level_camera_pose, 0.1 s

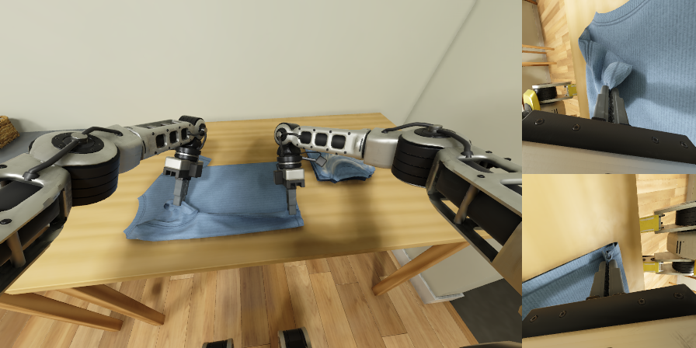R 87 444 306, 6 79 -61, 9 -61 -79, 4. L -232 428 325, -20 74 -64, 21 67 71, 4. Base. Head -7 45. Camera 1252, 0 70 71, 100 0 0
R522611327506579439509439421004 L442607331480574436521567571004 B500500500 E500500

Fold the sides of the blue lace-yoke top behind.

R522611327506579439509439421000 L442608332480574436523567571006
